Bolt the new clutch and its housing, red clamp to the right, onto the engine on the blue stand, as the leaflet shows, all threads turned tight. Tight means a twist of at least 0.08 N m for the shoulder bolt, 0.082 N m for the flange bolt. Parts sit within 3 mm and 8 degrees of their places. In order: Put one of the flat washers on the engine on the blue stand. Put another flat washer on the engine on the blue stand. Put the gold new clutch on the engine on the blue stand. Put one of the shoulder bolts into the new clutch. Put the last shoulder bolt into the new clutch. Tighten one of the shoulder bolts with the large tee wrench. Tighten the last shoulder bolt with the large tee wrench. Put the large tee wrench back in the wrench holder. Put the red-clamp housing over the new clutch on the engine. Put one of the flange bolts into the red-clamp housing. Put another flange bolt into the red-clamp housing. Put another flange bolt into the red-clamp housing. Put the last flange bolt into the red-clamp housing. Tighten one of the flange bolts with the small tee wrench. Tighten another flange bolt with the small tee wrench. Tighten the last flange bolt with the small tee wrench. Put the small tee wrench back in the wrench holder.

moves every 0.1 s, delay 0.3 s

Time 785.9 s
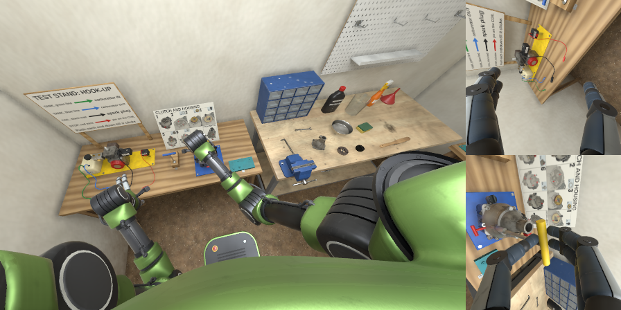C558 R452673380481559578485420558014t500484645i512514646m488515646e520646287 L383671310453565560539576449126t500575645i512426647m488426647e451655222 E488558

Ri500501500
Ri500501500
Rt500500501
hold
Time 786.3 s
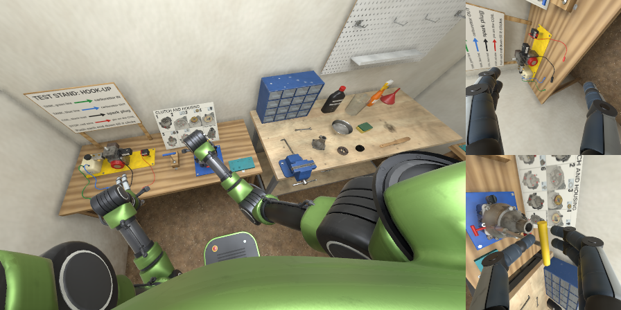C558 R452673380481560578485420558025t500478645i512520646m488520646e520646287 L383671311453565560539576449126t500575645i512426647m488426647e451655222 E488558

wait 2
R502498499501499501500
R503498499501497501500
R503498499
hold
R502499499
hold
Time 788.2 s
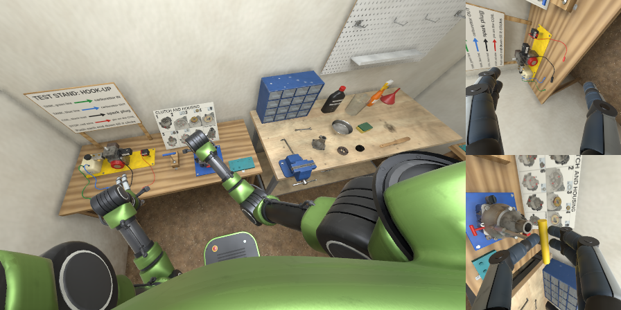C558 R453673380479559578484419556012t500486646i512515647m488515646e521647286 L383671310453565560539576449126t500575645i512426647m488426647e451655222 E488558

Rt500525486i500480491m500482491
Rt500527484i500478490m500479490
hold
Rt500522488i500478490
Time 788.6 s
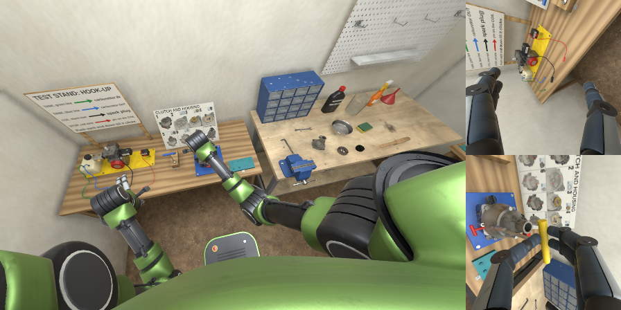C558 R453673380479559578484419556008t500488645i512513646m488514646e521647286 L383671311453565560539576449126t500575645i512426647m488426647e451655222 E488558

Rt500504498i500489495m500490496
Rt500501500i500492496m500493497
Rt500498502i500495498m500496499
Rt500495504i500498500m500499500
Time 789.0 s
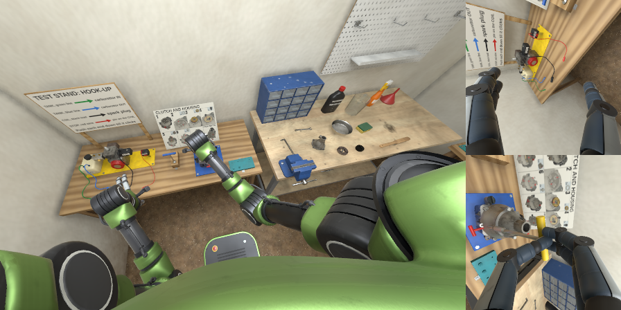C558 R453671380478558579484418556000t500505637i512507644m488507643e521647287 L383671311453565560539576449126t500575645i512426647m488426647e451655223 E488558

Rt500491505i500501501m500502501
Rt500490505i500501501m500503501
Rt500490505i500502501m500503501
Rt500496502i500499499m500500499
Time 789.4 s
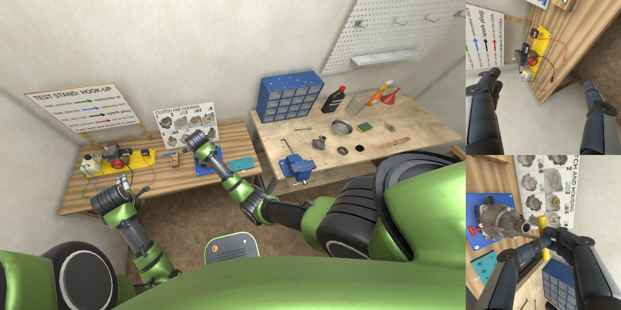C558 R453672380478558579484419556000t500503639i512509645m488509645e521647287 L383671311453565560539576449126t500575645i512426647m488426647e451655223 E488558

Rt500499500m500499499
R501499499500500500500
Ri500497499
Rm500499500
hold
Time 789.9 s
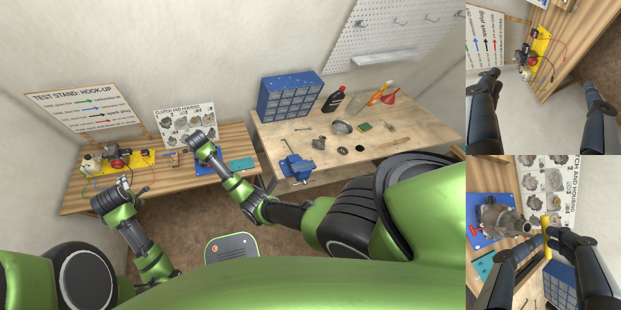C558 R453672380478558578484419556002t500493643i512512646m488513645e521647287 L383671311453565560539576449126t500575645i512426647m488426647e451655223 E488558

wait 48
Rt500496501i500501500m500502500
Rt500489502i500506501m500506501
Rt500486502i500509501m500509501
Rt500488501
hold
hold
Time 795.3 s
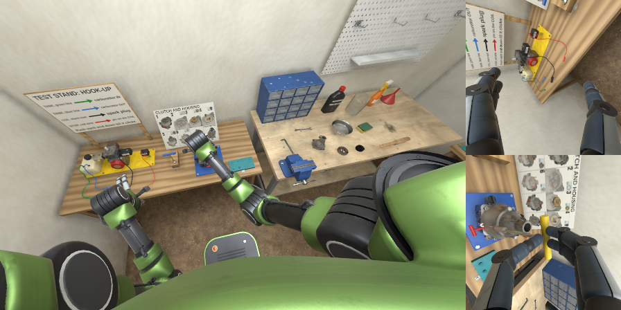C558 R453672380479558578484419556011t500487645i512514646m488515646e521647286 L383671311453565560539576449126t500575645i512426647m488426647e451655222 E488558

Ri500501500
hold
hold
R500499501499500500500
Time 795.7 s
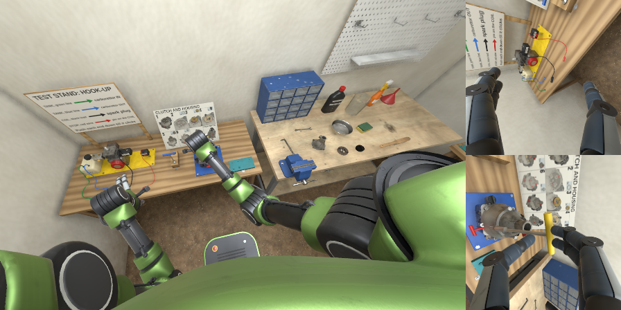C558 R453672380479558578484419556026t500478645i512520647m488521646e521647286 L383671310453565560539576449126t500575645i512426647m488426647e451655222 E488558

R499498502498500499500
R497497506495499497500
R495495509493499496500
R494494512491499495500
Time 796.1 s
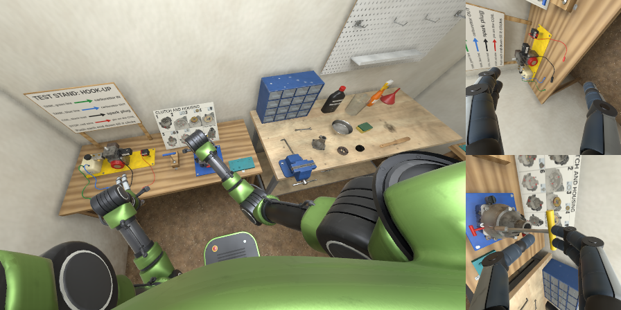C558 R452672380479559578484419557026t500478645i512521647m488521646e520646287 L383671311453565560539576449126t500575645i512426647m488426647e451655222 E488558

R494494512491499495500
R495497510493499496500
R497500508495499498500
R498504507
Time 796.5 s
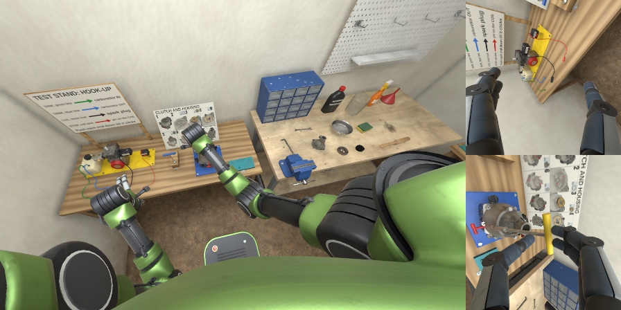C558 R450671384481567572479426564026t500478645i512521647m488521646e515641294 L383671311453565560539576449126t500575645i512426647m488426647e451655222 E488558

R499505507
R500506506
R500505505
R500504503
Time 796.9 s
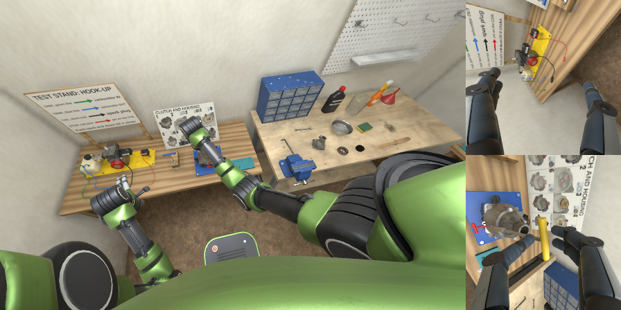C558 R449672386482571568477429567026t500478645i512521647m488521646e513639297 L383671310453565560539576449126t500575645i512426647m488426647e451655222 E488558

hold
R501500500
hold
hold
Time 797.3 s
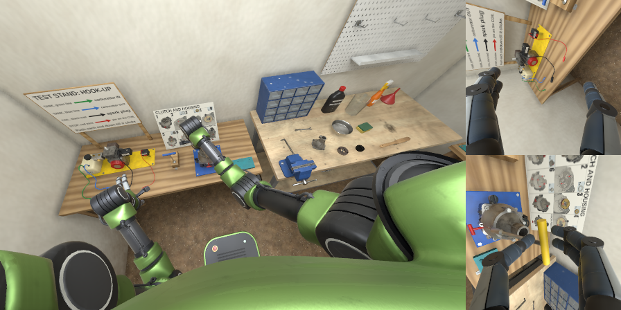C558 R449674388482571568477429567026t500478645i512521647m488521646e512638299 L383671310453565560539576449126t500575645i512426647m488426647e451655222 E488558

R502498498
hold
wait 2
Rt500503500i500496500m500496500
Rt500504500i500495500
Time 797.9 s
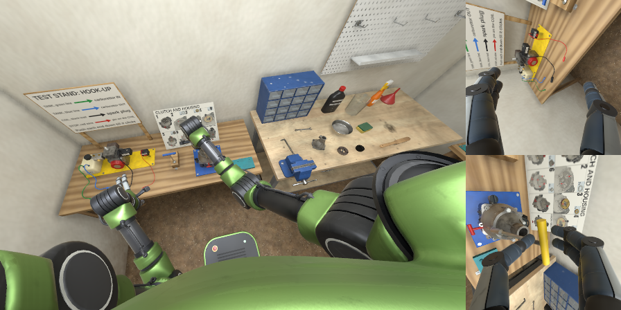C558 R449673388482571569477429567026t500478645i512521647m488521646e512638299 L383671310453565560539576449126t500575645i512426647m488426647e451655222 E488558

Ri500495500m500496500
Rt500504500i500495500m500496500
Rt500504500i500495500m500496500
Rt500504500i500495500m500496500
Rt500504500i500497499m500496500
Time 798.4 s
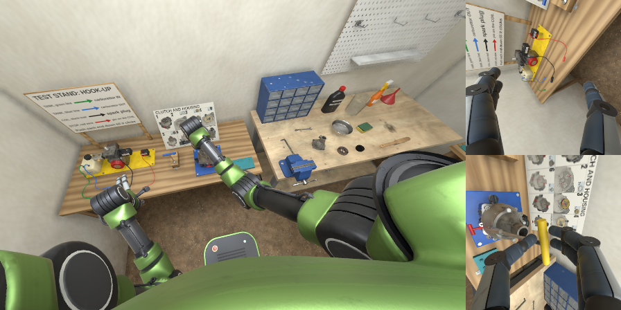C558 R449673388482571568477429567018t500481645i512516647m488517646e512638299 L383671310453565560539576449126t500575645i512426647m488426647e451655222 E488558

Rt500499500i500500499m500495500
Rt500504499i500495498m500497499
Rt500514493i500487495m500490495
Rt500524487i500480491m500483491
Rt500526485i500478490m500480490
Rt500525486m500481491
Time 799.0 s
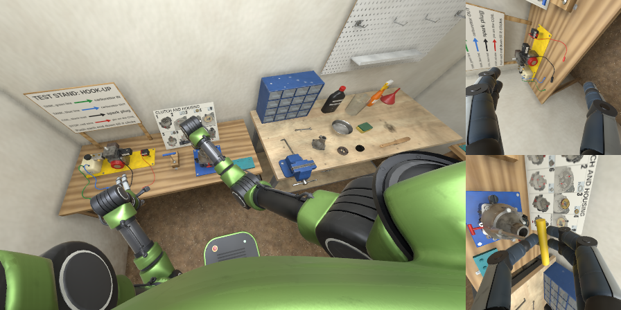C558 R449673388482571569477429567011t500485645i512512646m488513647e512638299 L383671310453565560539576449126t500575645i512426647m488426647e451655222 E488558

Rt500524487
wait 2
R502499497501500500500
R503499496502500501500
R504498493504500502500
R505498491505500503500
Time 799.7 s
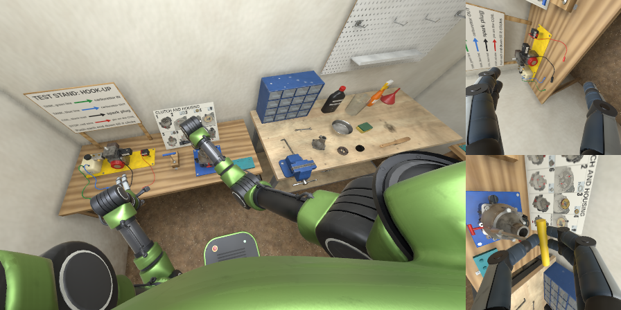C558 R449674388482570569477429567008t500487644i512511646m488512646e512638298 L383671310453565560539576449126t500575645i512426647m488426647e451655222 E488558

R506498490506500503500
R507499489506500504500
R507499489507500504500
R507499489507500504500
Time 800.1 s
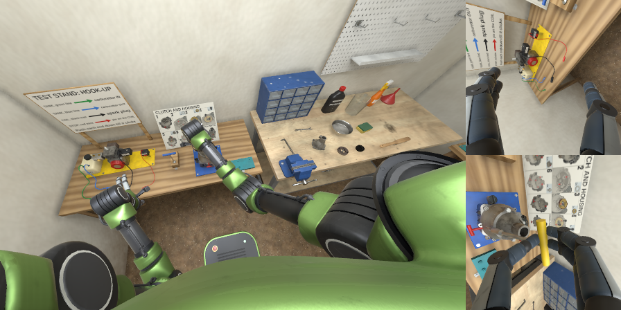C558 R450673386480567572479426564008t500487644i512511646m488512646e514640296 L383671310453565560539576449126t500575645i512426647m488426647e451655222 E488558

R506499489507500503500
R506499490506500503500
R505500491505500503500
R505500493504500502500
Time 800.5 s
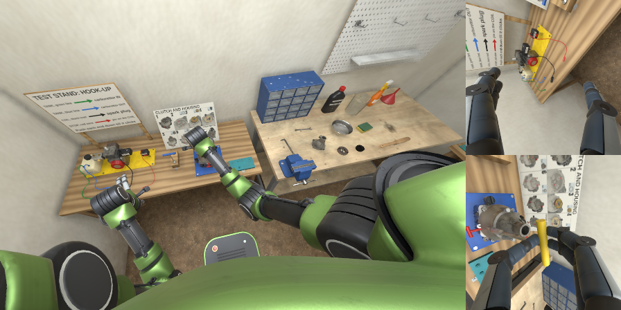C558 R452673382477559577482420557008t500487644i512511646m488512646e520645289 L383671310453565560539576449126t500575645i512426647m488426647e451655222 E488558

hold
R502499497
hold
hold
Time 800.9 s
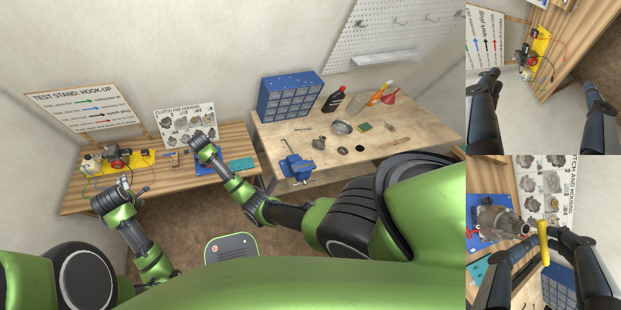C558 R453673380476555580484416552008t500487644i512511646m488512646e523648285 L383671310453565560539576449126t500575645i512426647m488426647e451655222 E488558

hold
Rt500513495i500489496m500490496
Rt500499500i500499500m500499500
Rt500499500i500501500m500501500
Rt500498500i500503500m500503500
Rt500498500i500503500m500503500
hold
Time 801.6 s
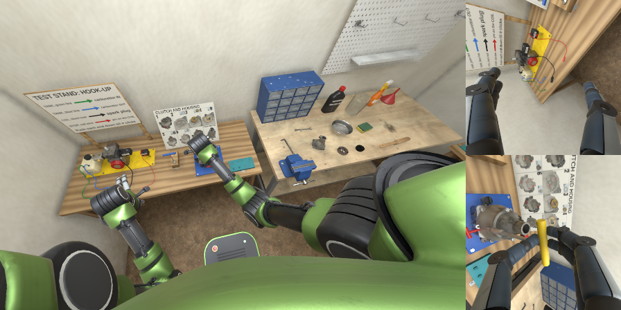C558 R453673380476555580484416552012t500484644i512513647m488513646e523648285 L383671311453565560539576449126t500575645i512426647m488426647e451655223 E488558

hold
Rt500499500i500503500m500503500
Rt500498500i500503500
Rt500498501i500503500
Rm500502501
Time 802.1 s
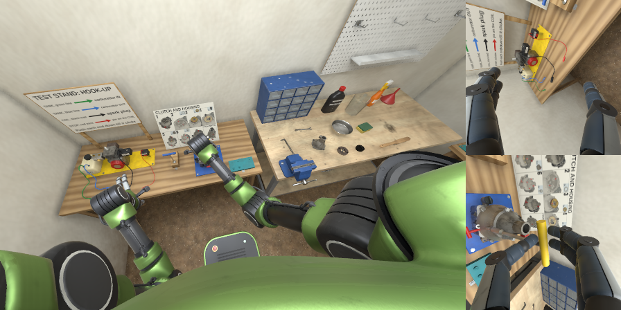C558 R453673380476555580484416552016t500483645i512515647m488516646e523648285 L383671311453565560539576449126t500575645i512426647m488426647e451655222 E488558

Rt500499501
Ri500501500
hold
hold
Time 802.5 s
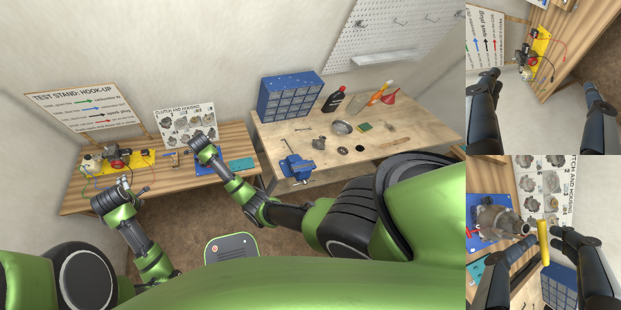C558 R453673380476555580484416552021t500481645i512518647m488518646e523648285 L383671311453565560539576449126t500575645i512426647m488426647e451655222 E488558

hold
hold
hold
R502498498498500500500
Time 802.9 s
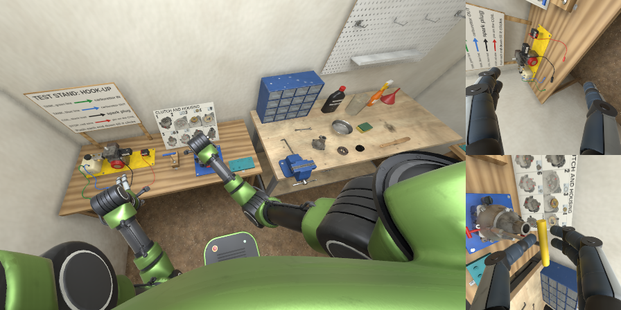C558 R453673380476555580484416552022t500480646i512519647m488519647e523648285 L383671311453565560539576449126t500575645i512426647m488426647e451655222 E488558

R502498497496500499500
R502497497496500499500
hold
hold
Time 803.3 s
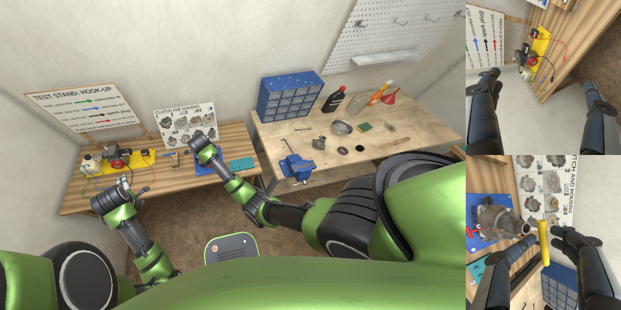C558 R453673380476556579484417554022t500480646i512519647m488519647e523648285 L383671311453565560539576449126t500575645i512426647m488426647e451655222 E488558

hold
Rt500505500i500496500m500495500
Ri500495500m500494500
Rt500506500i500495500m500494500
Rt500506500i500495500m500494500
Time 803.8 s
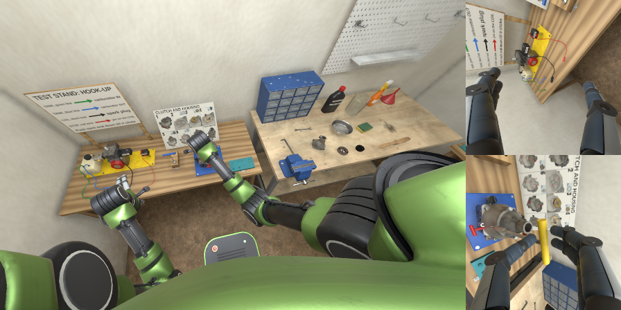C558 R453673379476558578483419556022t500480646i512519647m488519647e522647286 L383671311453565560539576449126t500575645i512426647m488426647e451655222 E488558

Rt500506500i500495500m500497500
Rt500502499i500499500m500497499
Rt500511494i500491496m500489495
Rt500521488i500483492m500481491
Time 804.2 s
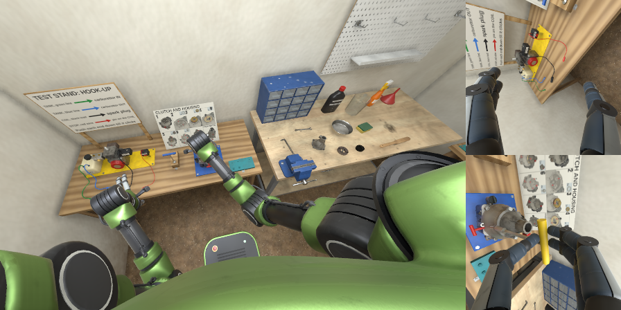C558 R453673379476558578483419556012t500486646i512514647m488514647e522647286 L383671311453565560539576449126t500575645i512426647m488426647e451655222 E488558

Rt500528483i500478489m500477488
Rt500527485
Rt500526485
hold
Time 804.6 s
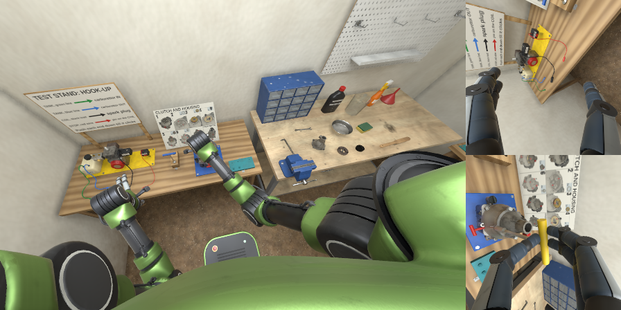C558 R453673379476558578483419556007t500488645i512513646m488512647e522647286 L383671310453565560539576449126t500575645i512426647m488426647e451655222 E488558

hold
R501499499499502500500
R501499500499504500500
R500499500499508500500
R499500500499511500500
R499500500500514499500
R499500500500516499500
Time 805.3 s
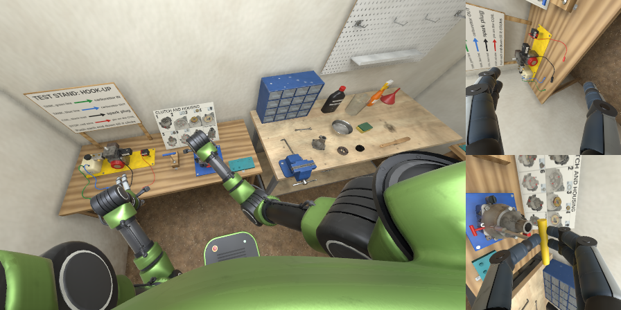C558 R453673380479559578485419557007t500488645i512513646m488512646e522647286 L383671310453565560539576449126t500575645i512426647m488426647e451655222 E488558

R499500500500517499500
R499500500500517500500
R499500501500517500500
R499500501500516500500
